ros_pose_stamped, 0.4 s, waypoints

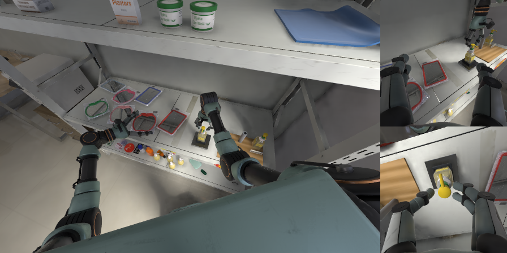R 559 -220 173, 1 1 -100, 68 73 2, 35, tips 0 -27 145, 12 26 147, -12 25 146. L 599 122 282, 42 -87 -25, -91 -40 -14, 126, tips 0 75 145, 12 -74 147, -12 -74 147. Base. Camera 125 -18 833, 57 -15 -81, -25 -97 0
right_pose: {position: {x: 0.5590, y: -0.2200, z: 0.1725}, orientation: {x: 0.364, y: 0.931, z: 0.009, w: 0.004}}
right_gripper: {position: 0.0350}
right_thumb: {thumb_x: 0.0000, thumb_y: -0.0267, thumb_z: 0.1450}
right_index: {index_x: 0.0115, index_y: 0.0256, index_z: 0.1467}
right_middle: {middle_x: -0.0115, middle_y: 0.0252, middle_z: 0.1462}
left_pose: {position: {x: 0.5991, y: 0.1218, z: 0.2815}, orientation: {x: 0.637, y: -0.467, z: 0.540, w: 0.289}}
left_gripper: {position: 0.1261}
left_thumb: {thumb_x: 0.0000, thumb_y: 0.0752, thumb_z: 0.1454}
left_index: {index_x: 0.0115, index_y: -0.0741, index_z: 0.1465}
left_middle: {middle_x: -0.0115, middle_y: -0.0741, middle_z: 0.1465}
base: {forward: 0.0000, left: 0.0000, turn_left: 0.000}

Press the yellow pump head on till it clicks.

right_pose: {position: {x: 0.5571, y: -0.2199, z: 0.1956}, orientation: {x: 0.364, y: 0.931, z: 0.013, w: 0.008}}
right_gripper: {position: 0.0555}
right_thumb: {thumb_x: 0.0000, thumb_y: -0.0390, thumb_z: 0.1460}
right_index: {index_x: 0.0115, index_y: 0.0380, index_z: 0.1467}
right_middle: {middle_x: -0.0115, middle_y: 0.0380, middle_z: 0.1472}
left_pose: {position: {x: 0.5990, y: 0.1219, z: 0.2814}, orientation: {x: 0.637, y: -0.467, z: 0.540, w: 0.289}}
base: {forward: 0.0000, left: 0.0000, turn_left: 0.001}
